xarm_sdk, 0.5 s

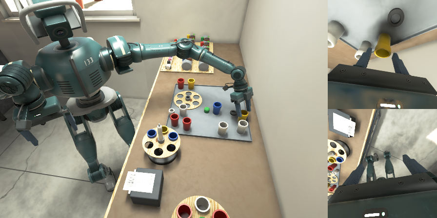R 398 -123 333, 0 0 -100, 0 -100 0, 110. L 470 690 76, 43 3 -90, -8 100 -1, 58. Base. Camera 905 37 777, -66 30 -69, 46 88 -6
right.set_servo_cartesian([397.9, -123.2, 333.3, -180.0, 0.0, 0.0])
right.set_gripper_position(850)
left.set_servo_cartesian([469.5, 689.9, 75.6, -179.5, 25.5, -175.3])
left.set_gripper_position(451)
base.move(0.0, 0.0, 0.0)

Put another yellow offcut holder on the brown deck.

right.set_servo_cartesian([397.7, -123.5, 333.3, -180.0, 0.0, 0.0])
left.set_servo_cartesian([469.8, 689.6, 72.0, -179.6, 25.5, -175.4])
left.set_gripper_position(250)
base.move(-0.1, -0.1, 0.0)
